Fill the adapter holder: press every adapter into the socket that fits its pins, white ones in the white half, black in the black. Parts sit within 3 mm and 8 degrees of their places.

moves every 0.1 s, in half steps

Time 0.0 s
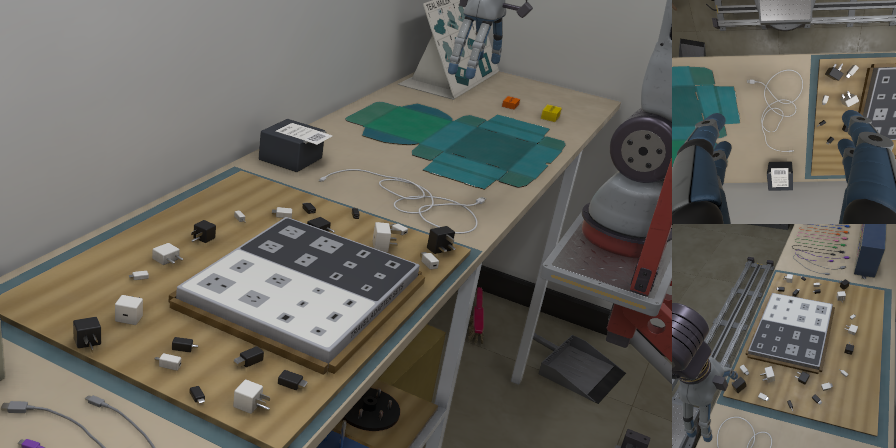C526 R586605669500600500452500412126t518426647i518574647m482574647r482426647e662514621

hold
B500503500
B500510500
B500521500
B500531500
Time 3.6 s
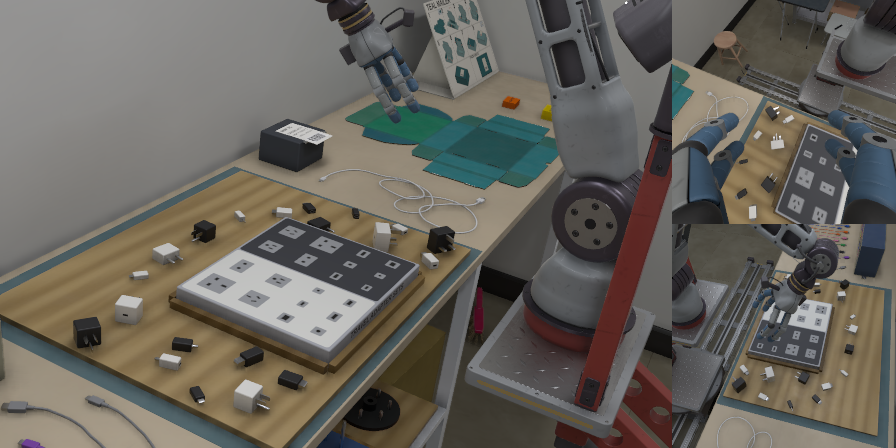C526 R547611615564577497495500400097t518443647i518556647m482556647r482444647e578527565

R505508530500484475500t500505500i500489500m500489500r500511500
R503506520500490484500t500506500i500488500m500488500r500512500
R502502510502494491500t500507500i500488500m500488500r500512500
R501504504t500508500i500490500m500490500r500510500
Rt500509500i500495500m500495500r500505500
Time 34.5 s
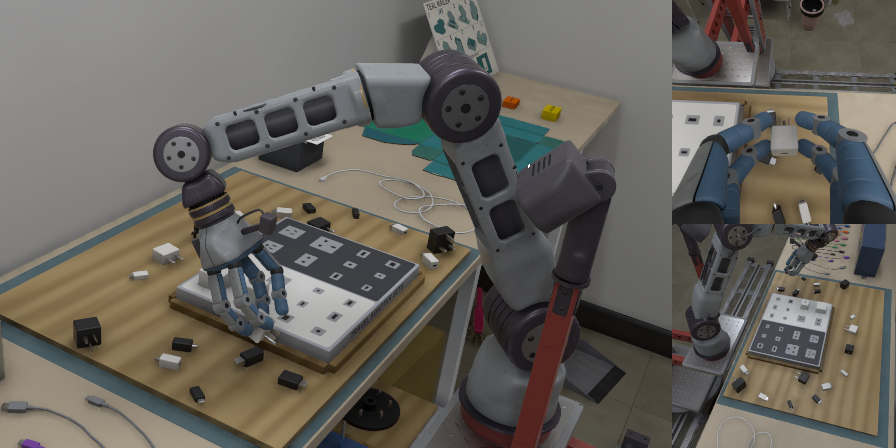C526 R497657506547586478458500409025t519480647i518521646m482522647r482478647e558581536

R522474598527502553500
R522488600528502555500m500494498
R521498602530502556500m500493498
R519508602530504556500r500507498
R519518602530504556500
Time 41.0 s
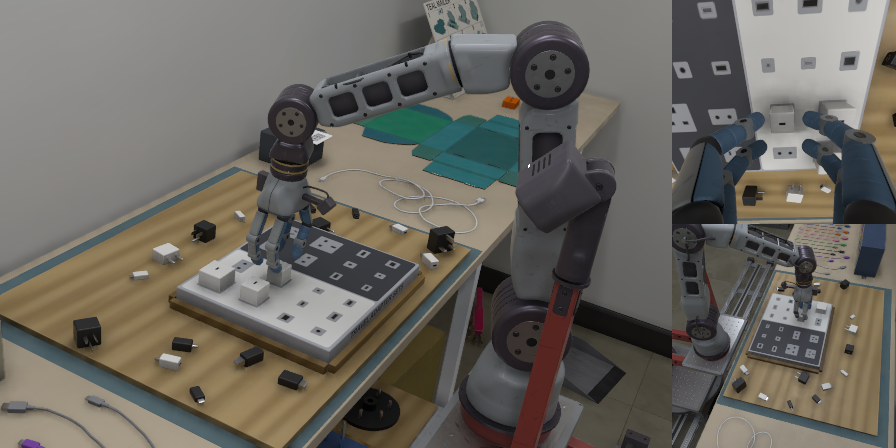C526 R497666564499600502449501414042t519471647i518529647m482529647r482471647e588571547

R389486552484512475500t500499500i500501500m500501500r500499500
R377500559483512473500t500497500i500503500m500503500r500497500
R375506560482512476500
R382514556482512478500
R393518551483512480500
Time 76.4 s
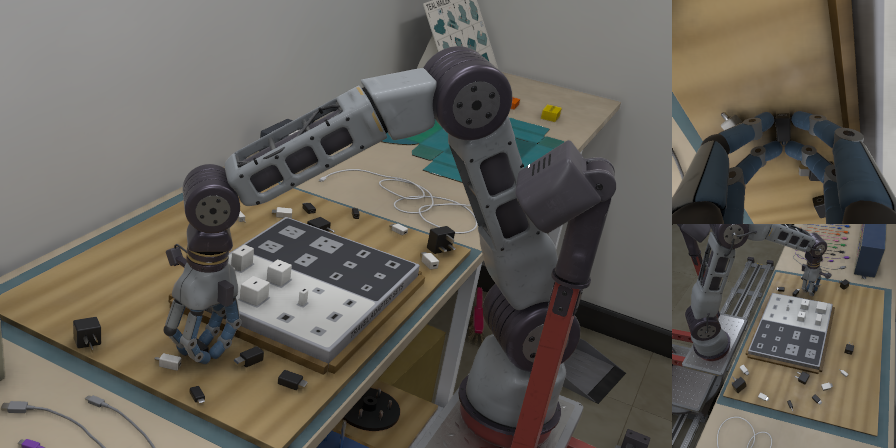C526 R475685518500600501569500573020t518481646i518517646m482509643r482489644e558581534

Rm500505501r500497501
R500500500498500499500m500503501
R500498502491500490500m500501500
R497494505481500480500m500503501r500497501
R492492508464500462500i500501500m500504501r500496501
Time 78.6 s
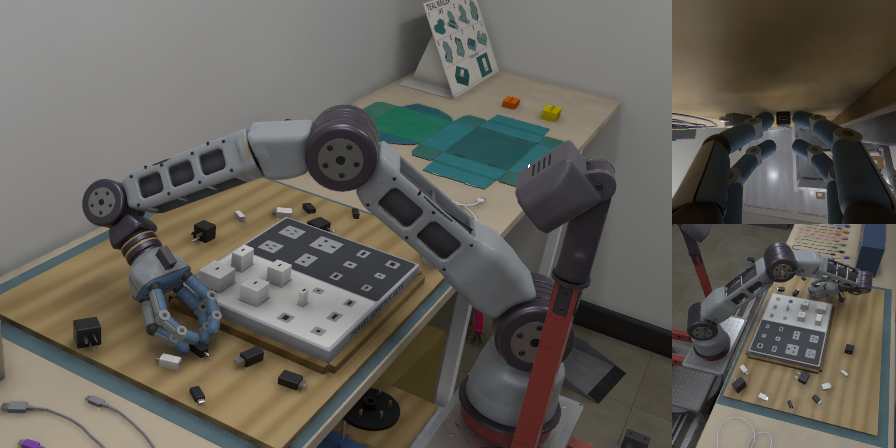C526 R472682520563553443568500574018t518483647i518517647m482516647r482483647e520612550

Rt500502499i500495498m500497499r500504498
Rt500507497i500489496m500491497r500510496
Rt500506498i500491497
Rt500504499i500495499m500496499r500504499
hold
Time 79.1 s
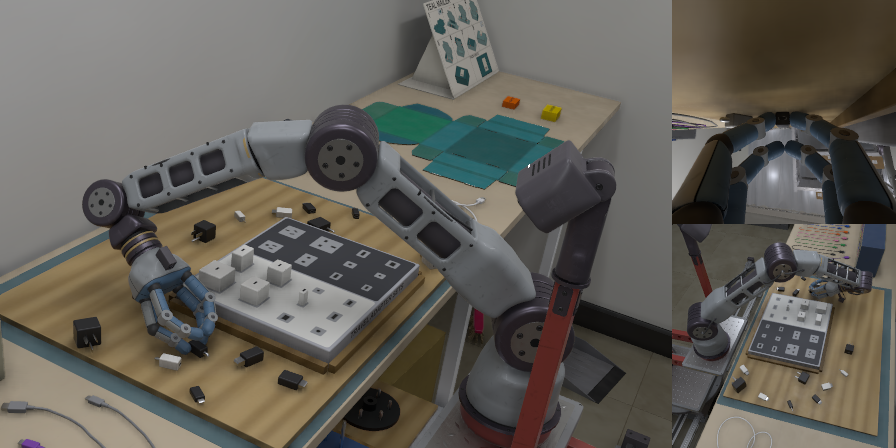C526 R472682520563553443568500574012t518485647i518513646m482508644r482493644e519612550

hold
R502488500t500503499m500502501r500498501
R502474501500500502500i500496499
R510452508503500505500t500502499i500497499m500502501r500498501
R521434519509498510500r500498501
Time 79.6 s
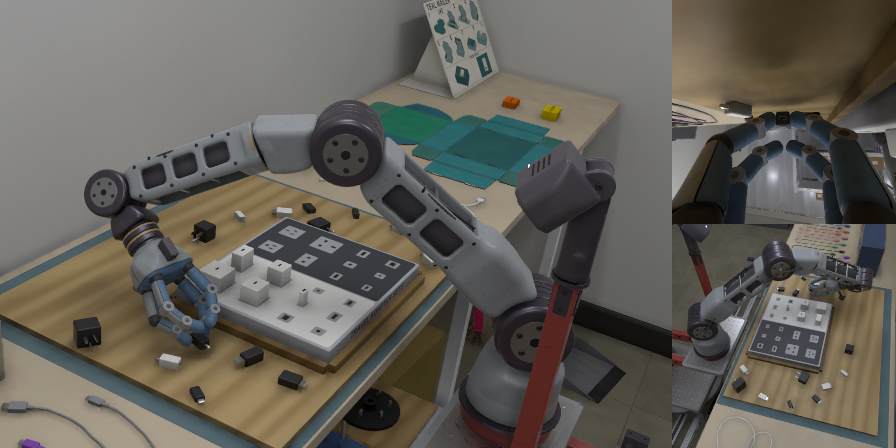C526 R473677521562555443568500574013t518485647i518514647m482510645r482491645e522609550

R544428538519494520500
R565436556526492529500i500496499
R579448569531492536500t500503499i500495498r500501499
R585466576535492541500m500499499
R589478577535490543500
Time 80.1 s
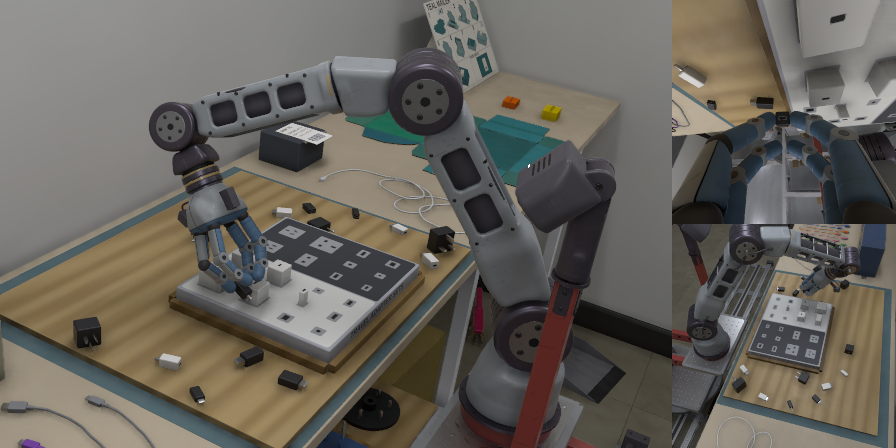C526 R490662537545581462564500577013t518485646i518513647m482510646r482490645e551584550

R591488578533490543500t500504499i500495498r500501500
R589494579533490543500i500494498m500498500r500502500
R590498581534490545500t500505498i500493497m500498499r500503499
R588504581534490545500i500493498
R588508581532490546500t500504499i500495498m500501500r500499500
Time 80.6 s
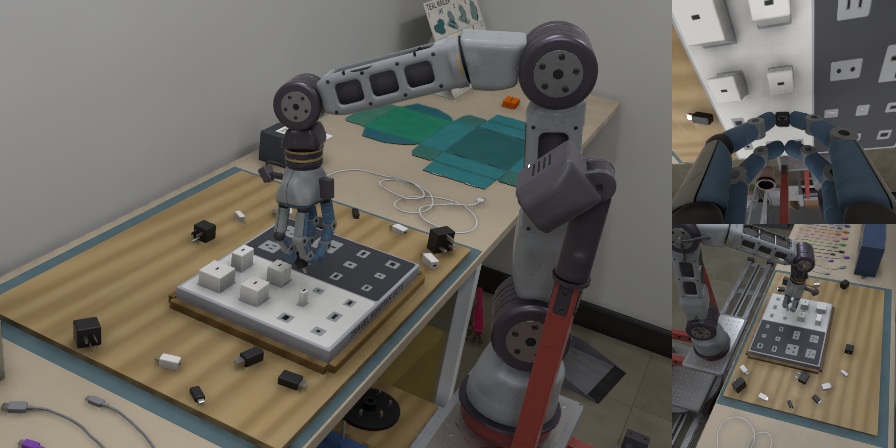C526 R513662559509599493556501583012t518485646i518513646m482508644r482493644e595570546

R586514580529490544500
R583516576529492542500t500503499
R567518564524494537500
R552518551519494528500i500496499r500499501
R535518535513496519500t500503499m500501501
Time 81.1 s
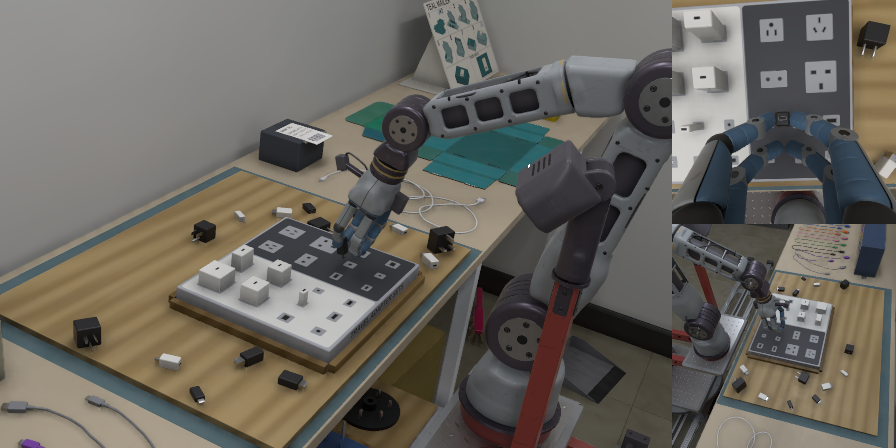C526 R531666578473595514549501587013t518485647i518513646m482509645r482491645e629573533

R522514521509498512500
R511510512i500495498
R503504505500500502500
R500502502t500502499i500496498
Ri500497499m500501500r500499500
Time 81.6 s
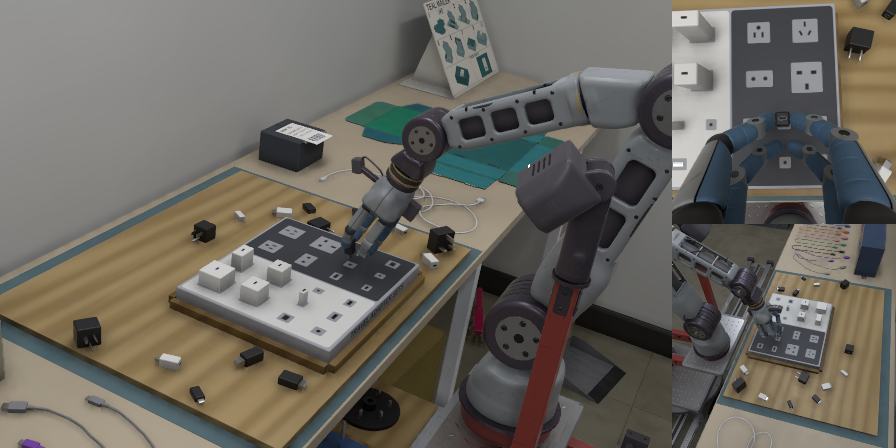C526 R534668581467593517548501587013t518485647i518513646m482510646r482491645e632575529

hold
Rt500503499i500496499
Rt500504499i500494498m500498499r500502499
hold
hold
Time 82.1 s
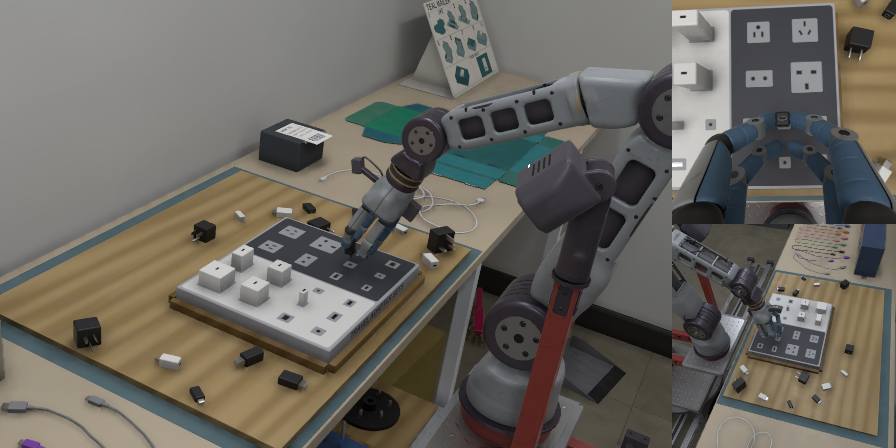C526 R534669581467593517549501587013t518485647i518513646m482510645r482491645e632575529

R502506500
R502514500
R500514500
R500510500
R501510498t500503499i500495498m500501500r500499500
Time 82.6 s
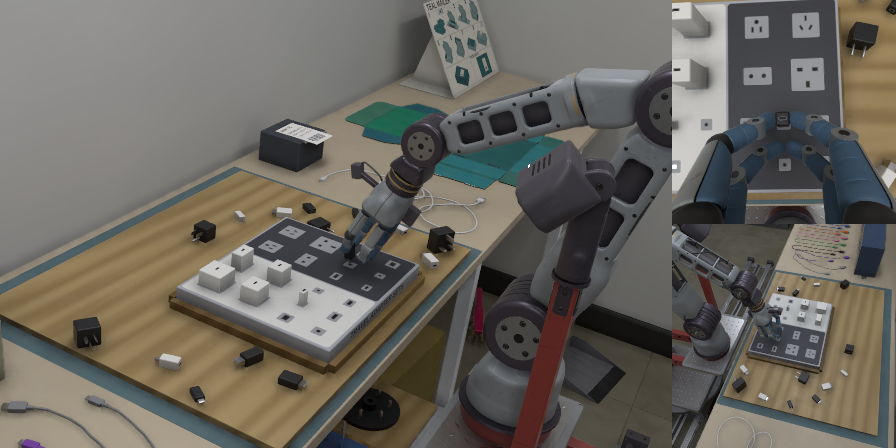C526 R534671581467593517549501587013t518485647i518513646m482509645r482492645e631574529

R501510498
R503508497
R506504499500498500500
R506502499t500504499m500499500r500501500
hold
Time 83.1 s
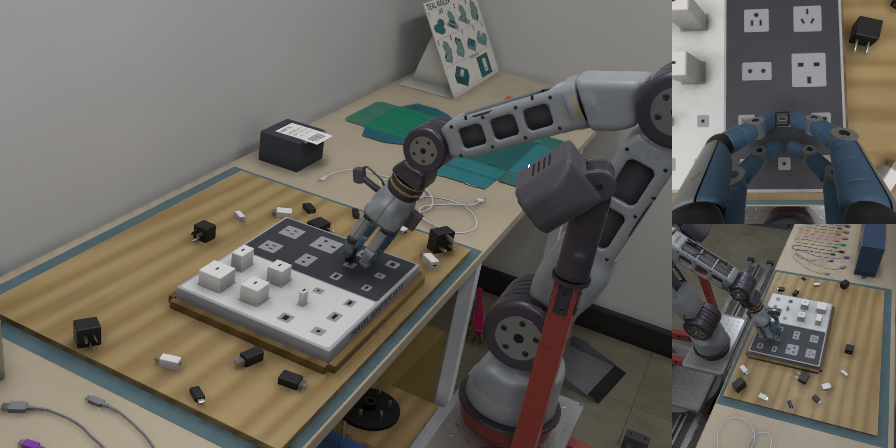C526 R535673581467593517548501588012t518485647i518513646m482510645r482491645e631575529

hold
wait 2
Rt500509496i500488495m500493497r500507497
Rt500517493i500476489m500482491r500518491
R500502500t500525487i500465479m500471482r500528482
Rt500520490i500472485m500479488r500520488
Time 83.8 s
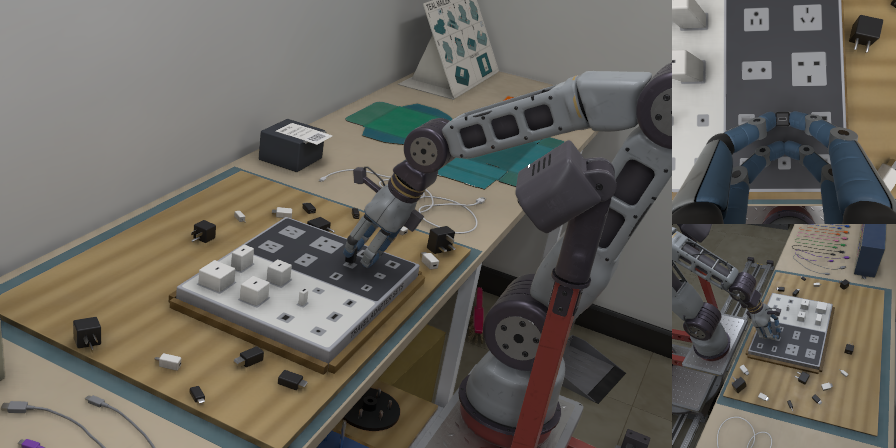C526 R535673581467593517548501588010t519486646i518512646m482505643r482495643e631575529

R500502500t500513495i500481492m500489495r500511495
R500504500t500511495i500483493m500491496r500509496
Rt500513495i500481492m500489495r500511495
R500506500t500516493i500477489m500485492r500515492
R500508500t500518491i500474486m500481489r500519489
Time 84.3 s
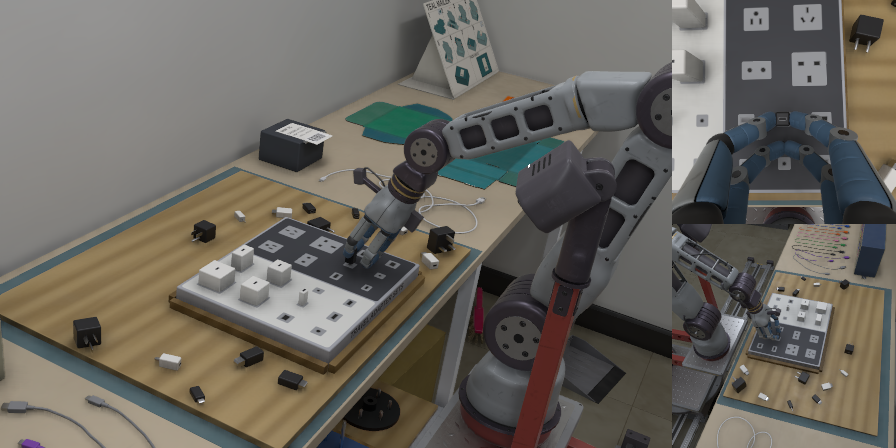C526 R535673581466593517548501588010t519486646i518512646m482506644r482495644e631575529

R500508500t500521490i500470484m500478487r500522487
R502508500t500523488i500467481m500475484r500525484
R502508500t499525486i500464478m500473482r500527482
R502508500
hold
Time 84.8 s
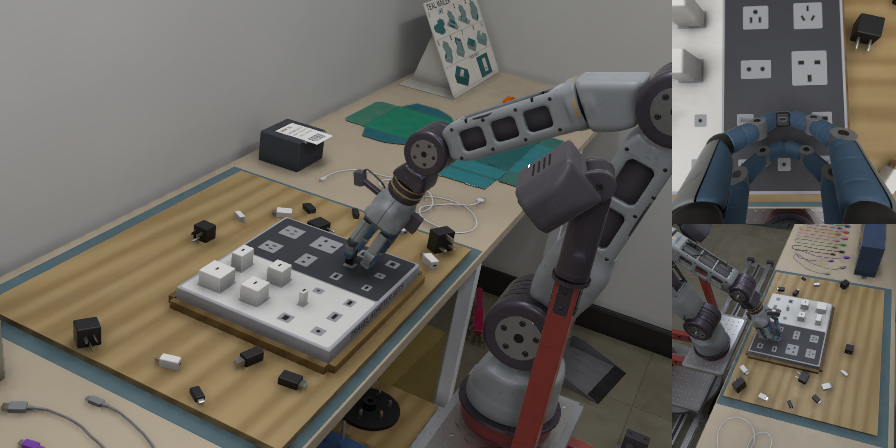C526 R536674581466593517548501588009t518487646i518512646m482505643r482495643e631575529

hold
hold
Rt500513494i500480491m500485492r500515492
R500504500t501500500i500499500m500499500r500501500
Rt500499500i500501500m500501500r500499500
R500500498
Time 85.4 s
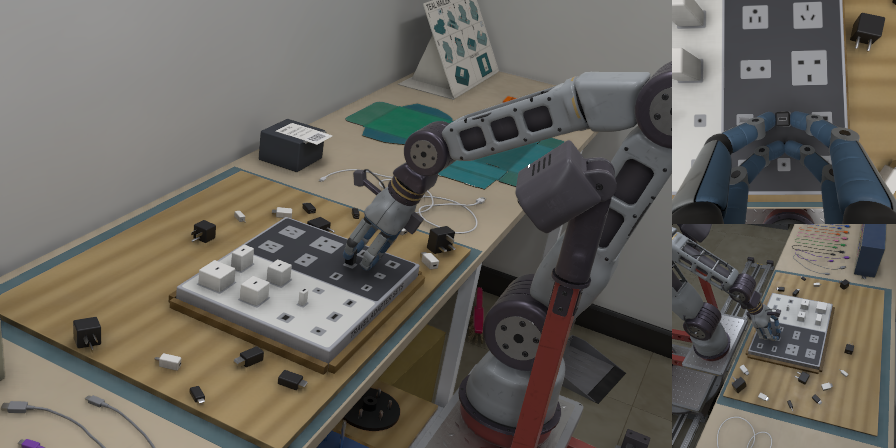C526 R535674581466593517548501588013t519485646i518514646m482507644r482494644e631574529

R500486498499500496500t499500500
R500470500495500489500t500498501i500501501m500503503r500496503
R497464503484502469500t500504499i500493498m500498500r500502500
R492468502476502452500t500514494i500479490m500484492r500516492
R492480502480500460500t500524488i500467481m500470481r500530481
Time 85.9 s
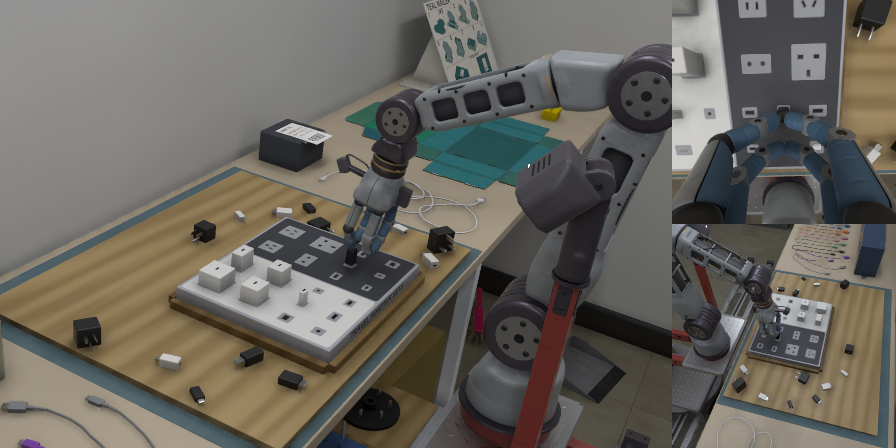C526 R535667581490599506549500587000t518492643i518504642m482506644r482495644e622572535

R496490501488500476500t500497501i500504502m500503502r500496502
R498496500495500489500t500497503i500506505m500501503r500499503
R498500500t500498503i500504505
Ri500500502m500497501r500502501
Rt500503501i500496501r500503500
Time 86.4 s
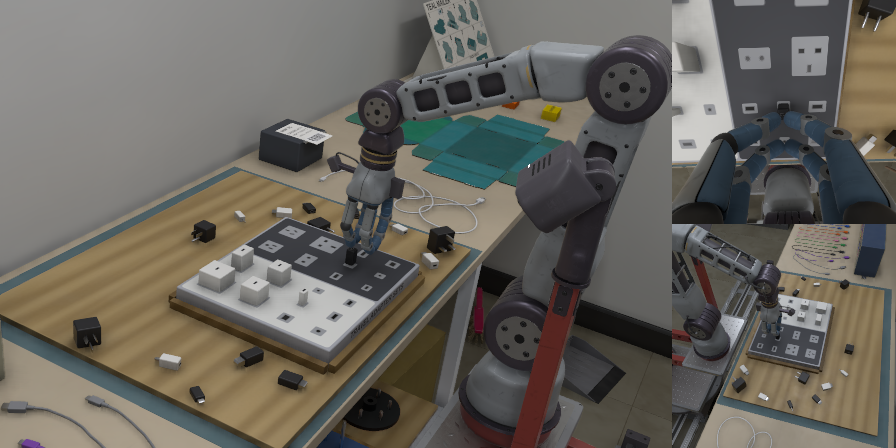C526 R535666581498600502548499587002t518490646i518508647m482507647r482493647e615571538

Rt500504500i500496500r500503500
R500502500t500505500
R500506500t500503498i500494497m500493497r500506497
R500510500t500512494i500481490m500479490r500520490
R500514500t500507496i500488494m500487494r500513494
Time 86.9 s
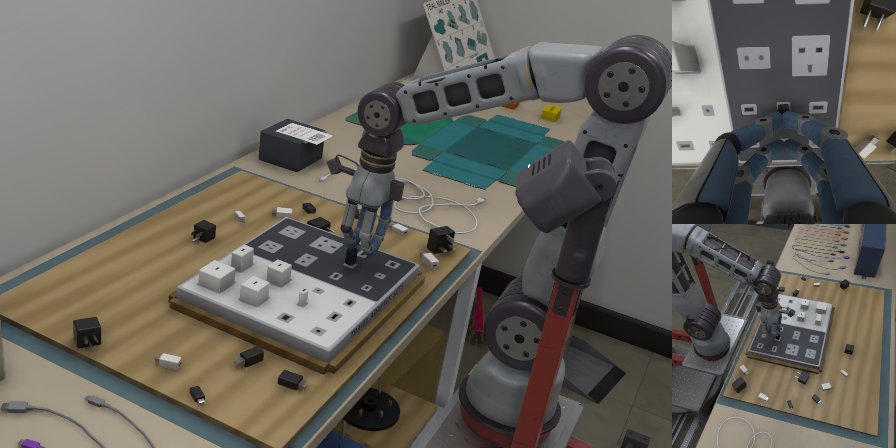C526 R535668581497600502548499587000t518493646i518504646m482505647r482494647e615571538

R500514500t500503499i500494498m500493497r500507497
R500514500i500495498
R500516500m500494497r500506497
R502518500t500503498i500496498
R502520500t500508496i500491496m500488494r500512494
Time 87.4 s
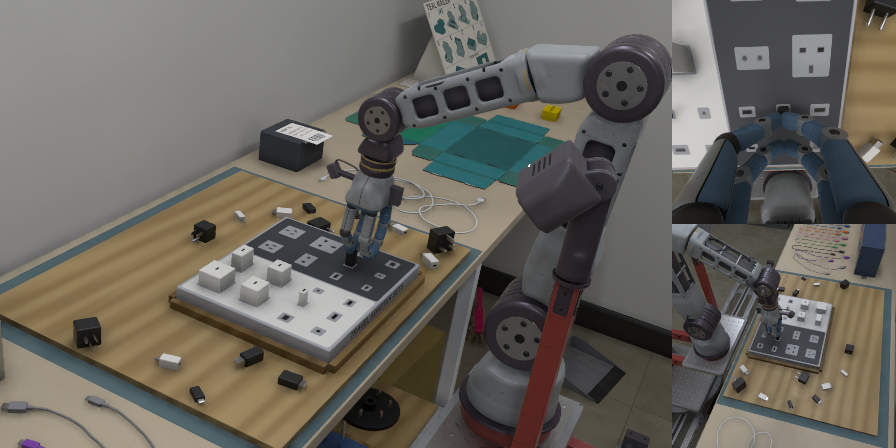C526 R535669581496600503548499587000t518492646i518503645m482506647r482494647e614571539

R502520500t500518491i500477488m500474485r500526485
Rt500526485i500467478m500463474r500537474
Rt500526485i500466477m500462473r500537474
hold
Ri500467478m500463474
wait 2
R502512500
R502506500
R502502500
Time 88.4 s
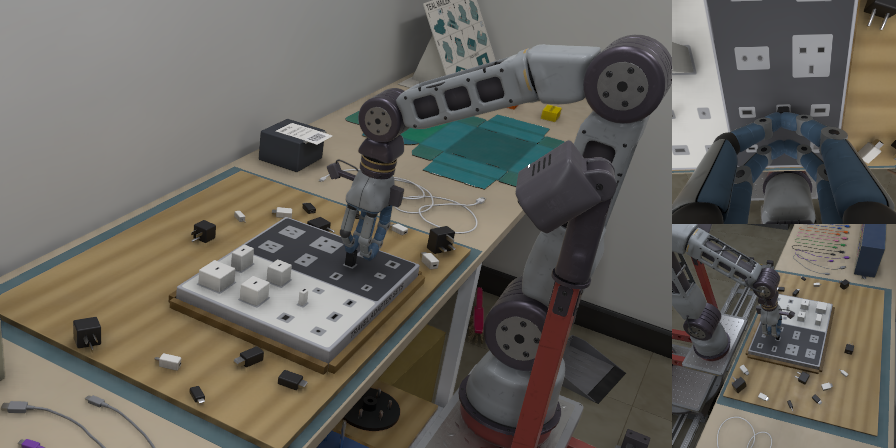C526 R535670581496600503548499588000t518493645i518502644m482505646r482495646e615571539

R502496500
R501488504497496497500i500467477
R501482514497490495500
R502484533496474491500
R502486551494458485500m500464475r500536475
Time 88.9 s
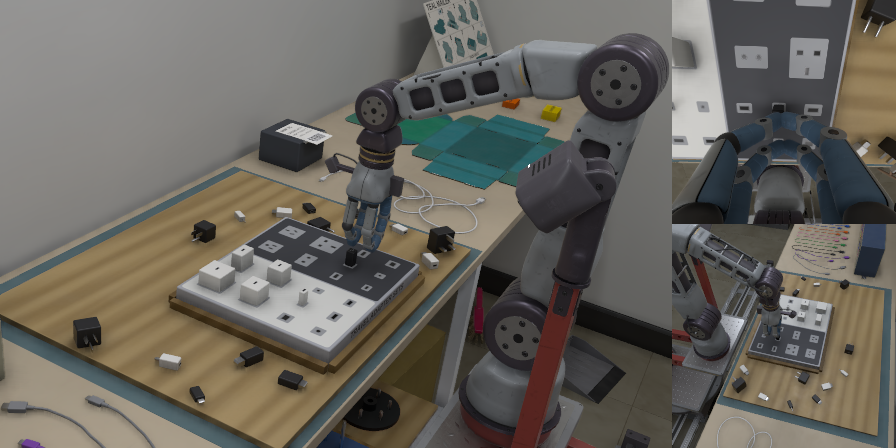C526 R536666584500600500540500592000t518493646i518502645m482505646r482495646e612570540

R503490569494440477500t500519490i500475485m500472483r500528483
R502492584497428470500t500508497i500492496m500489494r500511494
R502498590500422467500t500496501i500508501m500506500r500494500
R500500593504420468500t500498500i500507501m500505500r500495500
R500502591509420469500t500495500i500509501m500507500r500493500
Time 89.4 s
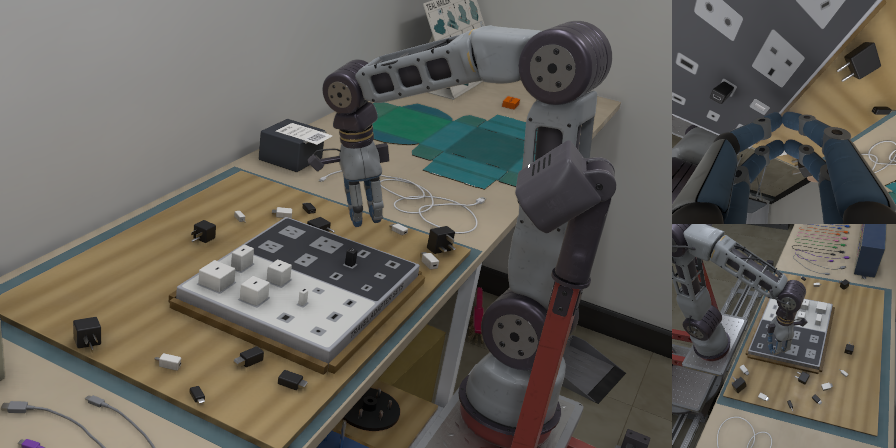C526 R537665606525597507476500597000t518491646i518507646m482508646r482492646e593571551

R499504587513420470500t500498500i500504501m500503500r500497500
R496506585520418472500t500495500i500506500m500505500r500495500
R496508583523418476500t500498500i500502500m500503500r500498500
R499510579526418479500t500495500i500505500m500506500r500495500
R501510578529418485500t500493500i500507500m500507500r500493500
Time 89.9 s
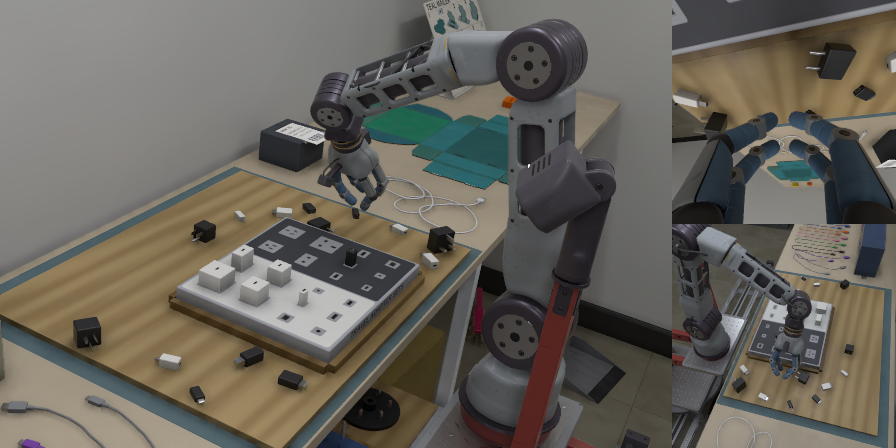C526 R537666630530585544416501555012t518486646i518514646m482514646r482486646e588572555

R500514574531420490500
R501518570531426492500
R503520555526438496500
R504522540518450500500
R502520526513466503500m500501500
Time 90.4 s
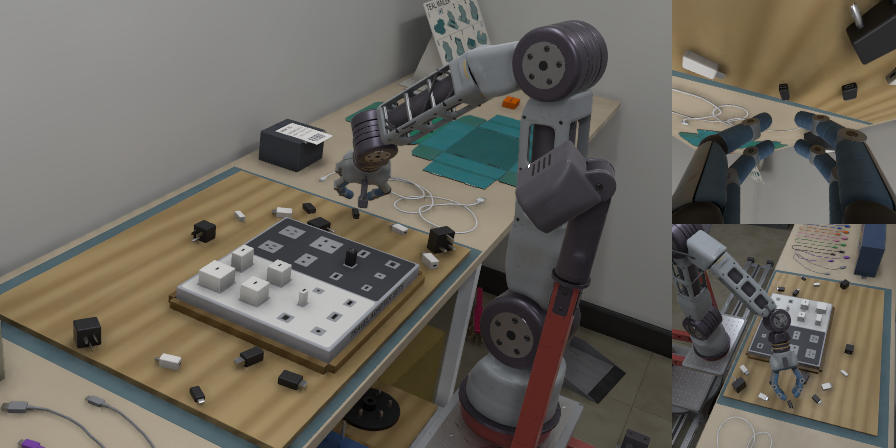C526 R536670649499569572400501497025t518479646i518520646m482520646r482480646e594571553

R501518514509480502500
R501514504504490501500
R500508500
hold
hold
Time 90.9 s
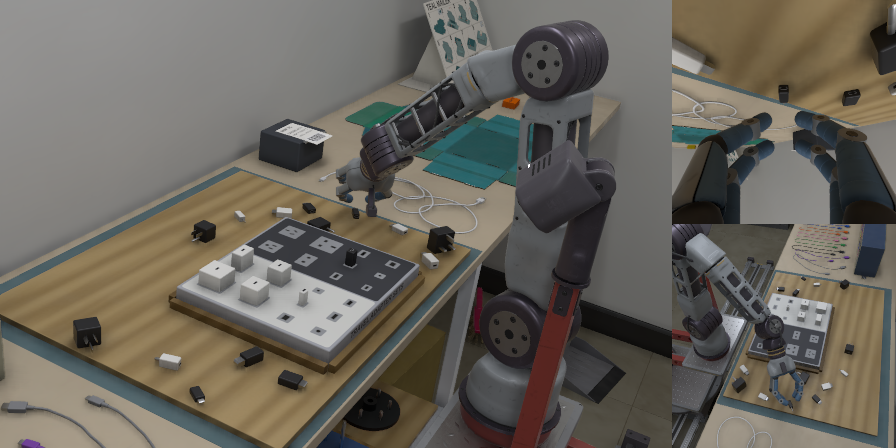C526 R536673651491566575401501487025t518479646i518520646m482521646r482480646e594571554

hold
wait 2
R500516500t500503500i500498500m500497500r500502500
R498532500498500500500t500502499i500496499m500496499r500504499
R498542500t500508497i500487496m500487496r500513496
R500538498t500501501i500499501m500499501r500501501
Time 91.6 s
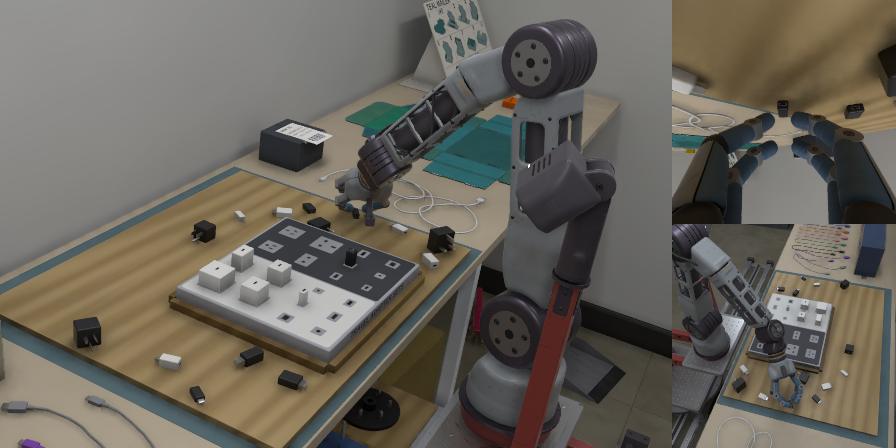C526 R536680651491567574401500487013t518484645i518513644m482514645r482487644e591572557

R500528498t500503500i500496499m500495499r500504499
R500512500t500496502i500505502m500505502r500494502
R500504500t500498501r500496501
Ri500504501
R500502500t501500501i500502502m500500501r500500501
Rt501503500i500498501m500496500r500504500
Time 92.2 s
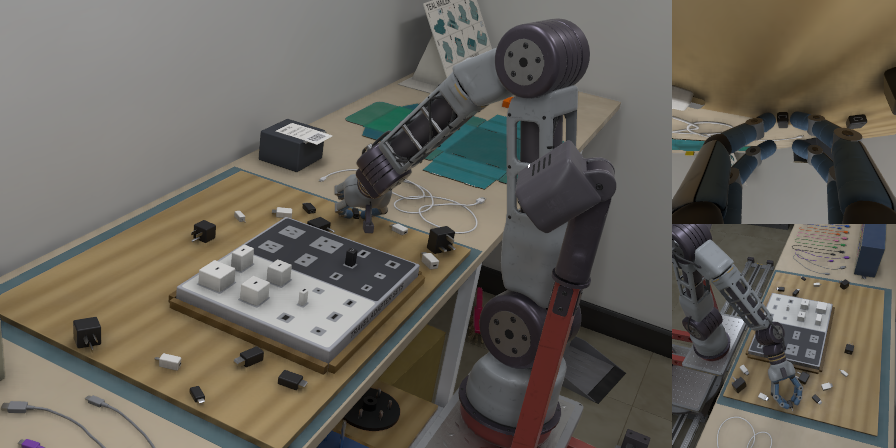C526 R536682651491566574401500487015t518484646i518515645m482517646r482483646e589572559

Rt501504500
Rt500504499i500496499m500494498r500506498
Rt500514494i500481492m500481492r500518492
Rt500522489i500470484m500471484r500528484
Rt500516493i500475488m500480490r500520490
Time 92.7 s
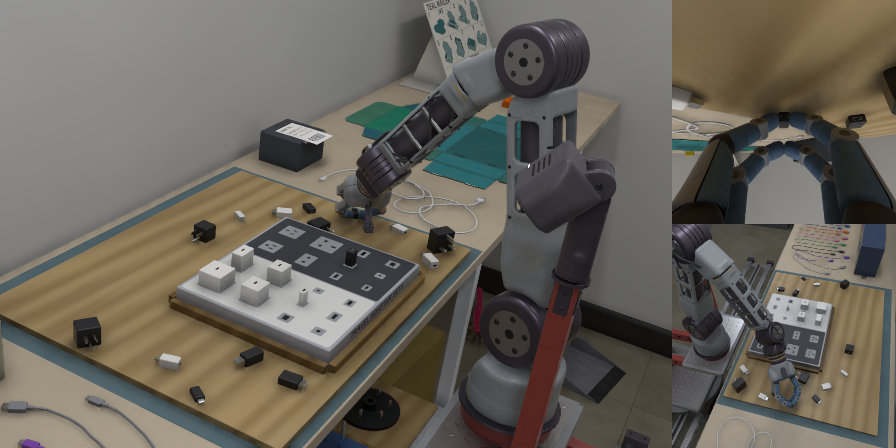C526 R536682651490566574401500487008t518489645i518512646m482505643r482494643e589572559

Rt500509496i500483493m500491496r500509496
Rt500508497i500484494m500493497r500508497
Rt500508497i500485494r500507497
Rt500507497i500486494m500494497r500507497
R502500501t500505498i500490496m500498499r500503499
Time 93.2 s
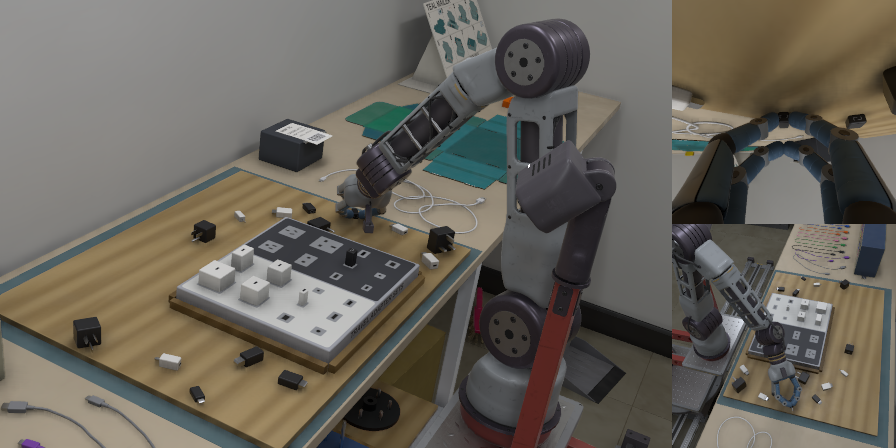C526 R536682651490566574401500487008t518488646i518512646m482505643r482494643e589572559

R502490500500502500500
R501476498498504500500m500497499
R499458488494514499500t500503499i500493498m500499500r500500501
R501448477489524499500t500501499i500497499m500503501r500497501
R503450462482536500500
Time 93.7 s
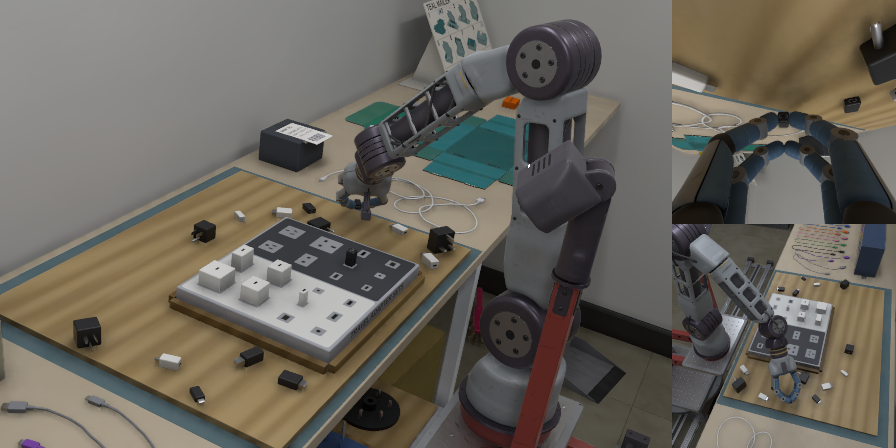C526 R536674648498570572400500497010t518487646i518512646m482507644r482492644e592571554

R506460447474550502500t500502499
R507470435467562506500t500504499i500495498m500499500r500501500
R510478423464572513500t500507498i500491497m500494498r500505498
R512484417463578517500t500509497i500488495m500492497r500508497
R516490414464582523500t500509496i500487494m500492496r500508496
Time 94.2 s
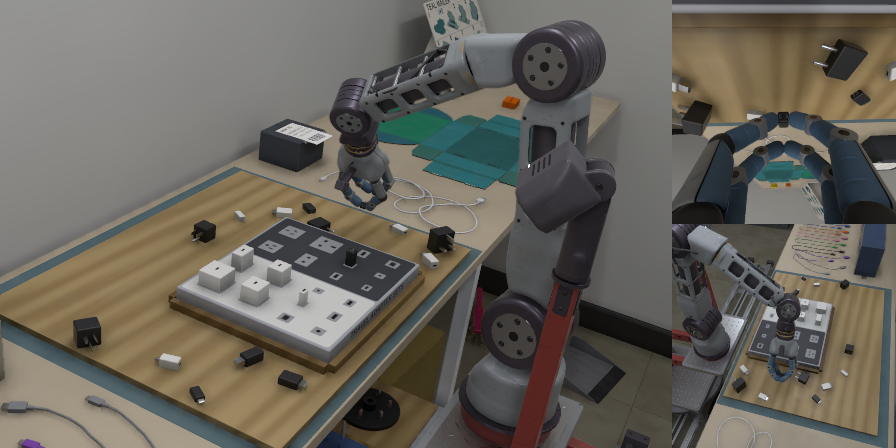C526 R540667629524588541415498553009t518488646i518512646m482506644r482493644e593571552

R517494411468582528500r500507497
R519496409473582531500t500508497i500488496m500494498r500506498
R520500405478582534500m500495498r500505498
R519502401483584539500i500489496
R519502401489584540500t500507497i500490496m500496498r500504498
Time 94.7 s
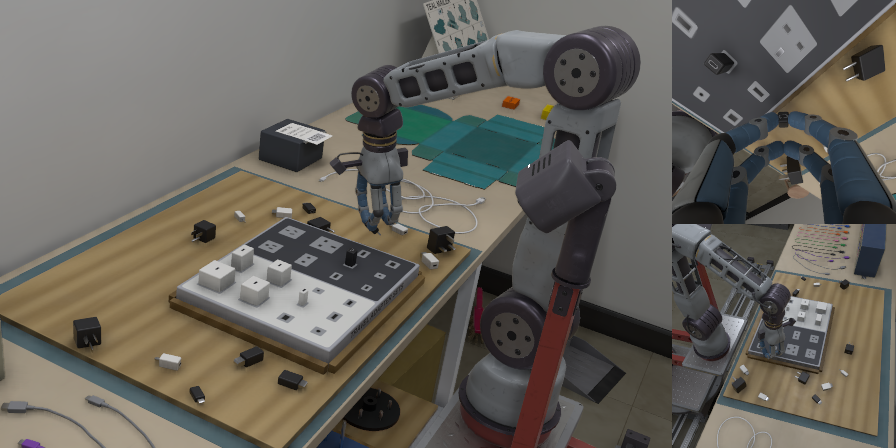C526 R543667602509599505474498597008t518488646i518512646m482506644r482493644e605570543

R516504399495582540500t500506498i500491497m500497499r500503499
R513506402501576539500i500492497m500498499r500502499
R509506418504564534500t500505498m500499499
R505504435506550525500i500493498m500499500r500501500
R503504454506536517500t500504499i500495498m500501500r500500501
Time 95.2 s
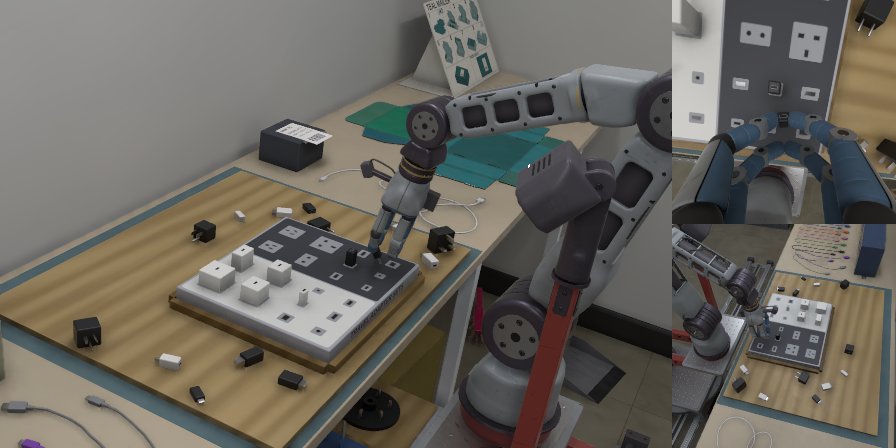C526 R545668579480598510537498593009t518487646i518512646m482507644r482493644e633576526

R503502470503524512500t500503499i500496498m500501501r500498501
R501502485501512506500
R501500494500506502500
hold
R500500500
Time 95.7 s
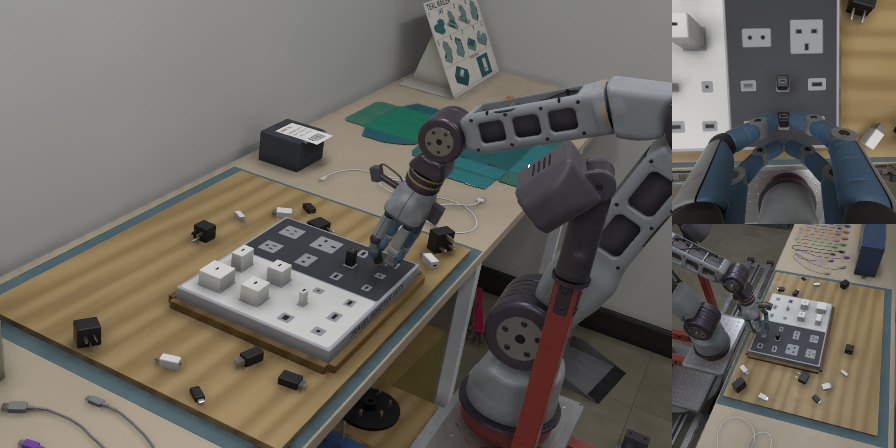C526 R546668575476596515548499588010t518487647i518513646m482508645r482491645e641578526

hold
hold
hold
R500506500
R500514500498500500500
R498516500
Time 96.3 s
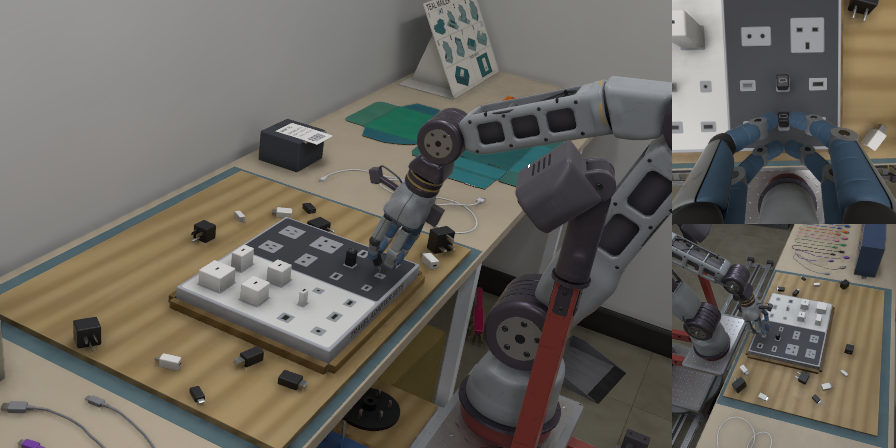C526 R545669575476596514548499588010t518487647i518513646m482508645r482491645e640578526

R498514500
R500508500
R502504500
R505500497497500495500
R507498496493500489500
